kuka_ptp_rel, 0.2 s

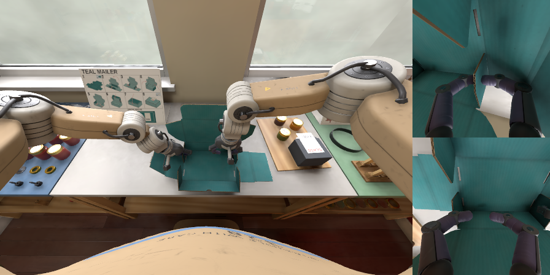R joints 93 3 -107 90 -71 -8 89, 405 -74 899, 18 2 -98, 3 100 3, 28, tips 0 -23 131, 0 22 131. L joints 83 24 -115 97 -37 -21 59, 437 105 837, 31 -33 -89, 16 94 -29, 0, tips 0 8 126, 0 -7 131. Torso joints 541. Base. Head 0 52. Camera 94 1 1403, 62 0 -79, 0 -100 0

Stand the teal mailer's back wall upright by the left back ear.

R: PTP_REL {A1 2.32, A2 6.06, A3 2.15, A4 6.72, A5 1.16, A6 3.98, A7 9.02}
R: GRIP(29.2)
L: PTP_REL {A1 0.45, A2 0.14, A3 0.20, A4 0.49, A5 -0.47, A6 0.04, A7 0.40}
SET_torso({t1 -3.2})
